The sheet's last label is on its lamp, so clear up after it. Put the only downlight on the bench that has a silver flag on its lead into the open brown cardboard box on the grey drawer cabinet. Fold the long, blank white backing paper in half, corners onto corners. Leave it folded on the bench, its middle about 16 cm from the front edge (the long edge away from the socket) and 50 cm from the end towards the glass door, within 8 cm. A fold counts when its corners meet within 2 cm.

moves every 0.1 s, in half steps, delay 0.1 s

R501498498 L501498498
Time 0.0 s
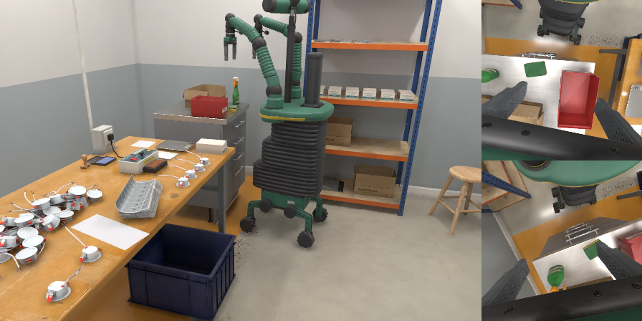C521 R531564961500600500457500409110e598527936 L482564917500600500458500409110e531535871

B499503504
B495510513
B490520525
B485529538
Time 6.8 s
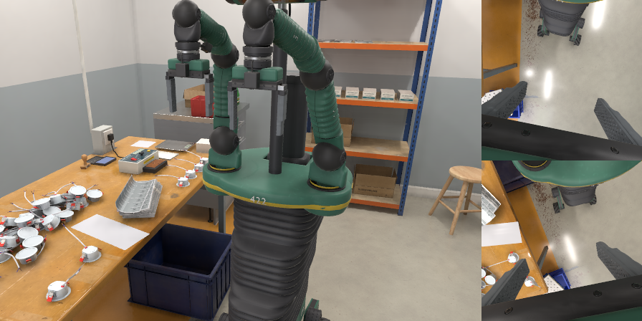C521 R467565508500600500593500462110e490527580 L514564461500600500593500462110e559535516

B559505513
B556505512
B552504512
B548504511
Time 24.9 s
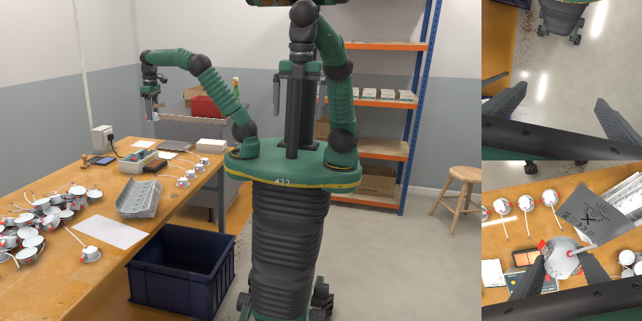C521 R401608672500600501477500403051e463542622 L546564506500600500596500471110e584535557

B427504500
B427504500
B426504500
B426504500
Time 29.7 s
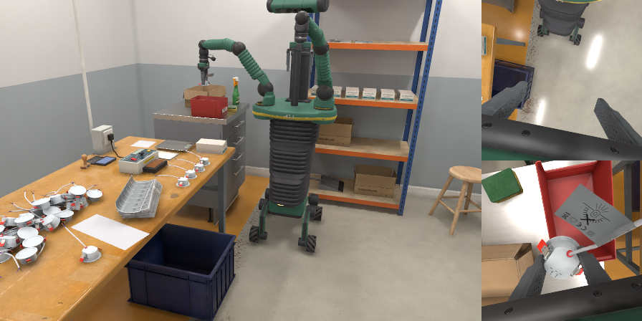C521 R434608927500600500478500402051e498542878 L581564763500600500596500472110e620535815

B456478501
B460480501
B466483500
B472486500
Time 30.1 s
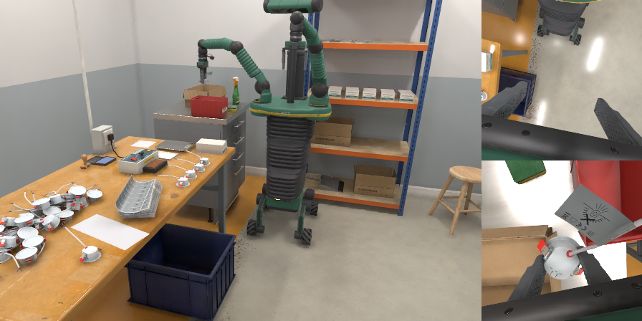C521 R430608948500600500479500402051e495542900 L577564785500600500596500472110e616535838

B478489501
B484492501
B491495500
hold
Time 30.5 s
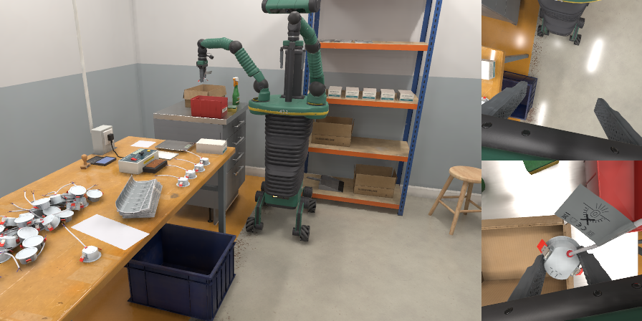C521 R428608958500600500479500402051e493542911 L575564795500600500596500472110e614535849

hold
hold
hold
hold
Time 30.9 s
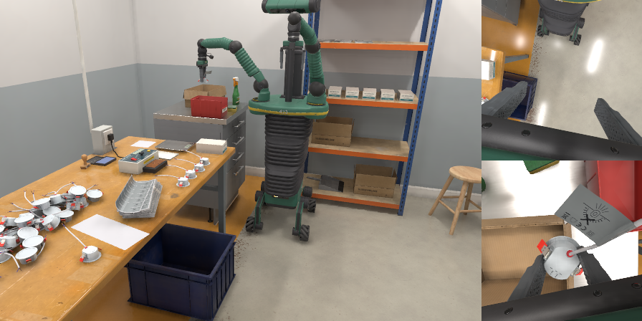C521 R429607957500600500479500402051e492542912 L576564794500600500596500472110e614535850

hold
hold
hold
hold
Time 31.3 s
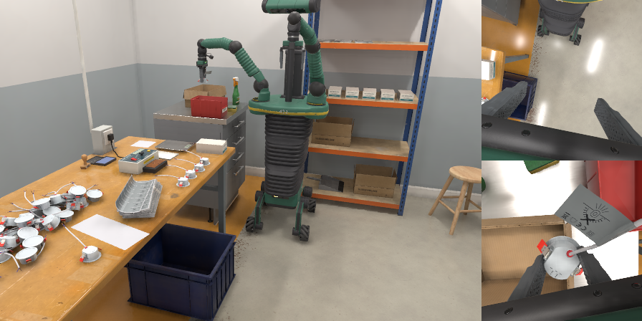C521 R428608958500600500479500402051e492542912 L575564794500600500596500472110e614535850

hold
R500498516501500503500
R498500536503500504500
R493504562504498505500
R490506584507498508500
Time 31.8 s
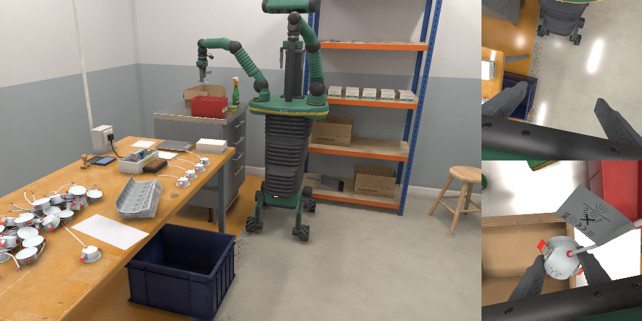C521 R428608961499600501479501402051e491543914 L575564794500600500596500472110e614535850

R488508601508498511500
R488508608509498512500
R487512610510496510500
R487518605509496509500
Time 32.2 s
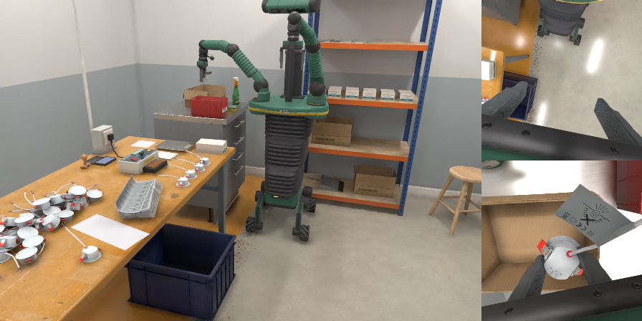C521 R424610983492600506480505402051e486551927 L575564794500600500596500472110e614535850

R489542585
R495568563501498503500
R498588533497500496500
R501600510495500493500
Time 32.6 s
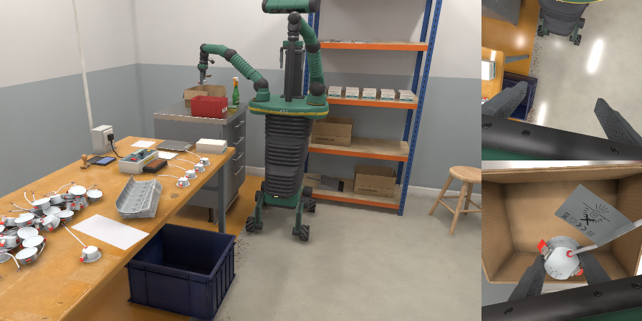C521 R422619998490599508482506402051e483558936 L575564794500600500596500472110e614535850

R503604499493500492500
R506602497491500491500
R506590497493500492500
R505576498494500494500
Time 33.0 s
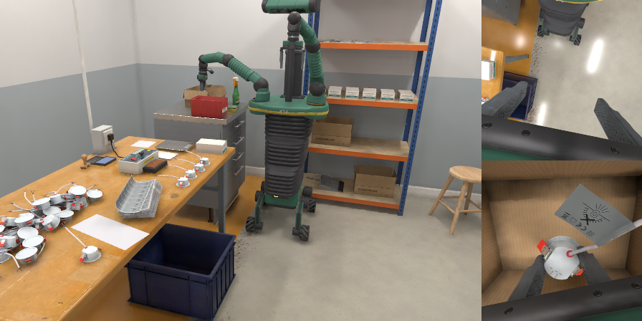C521 R422641999496600503482502402051e478568940 L575564794500600500596500472110e614535850

R503556499496500495500
R503540499
R503530499
R503522499
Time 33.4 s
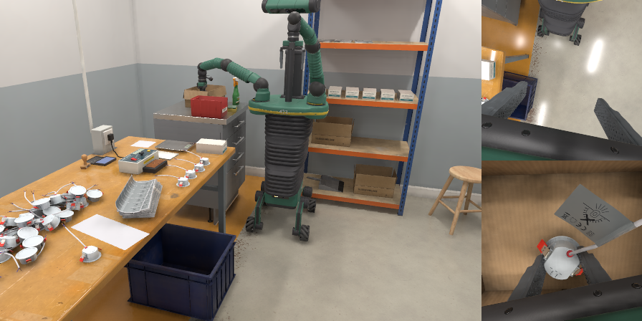C521 R423655999500600500482500402051e475575942 L575564794500600500596500472110e614535850

R503512499
hold
hold
R503498499500500500525
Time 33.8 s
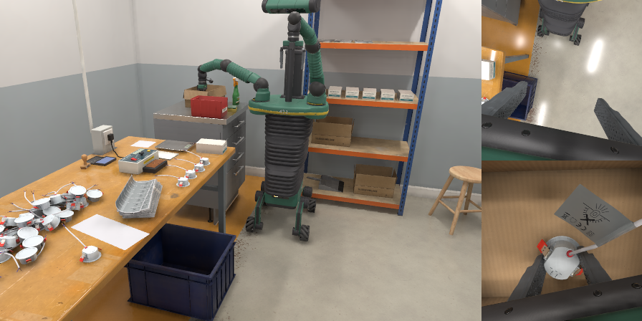C521 R423658999500600500482500402051e475576942 L575564794500600500596500472110e614535850

hold
hold
hold
R503488502
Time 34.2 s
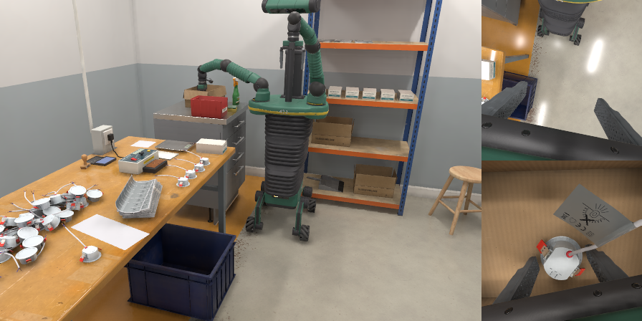C521 R423659999500600500482500402076e475576942 L575564794500600500596500472110e614535850

R502474501501500503500
R502450501503500506500
R502424501505500507500
R502404501505500507500
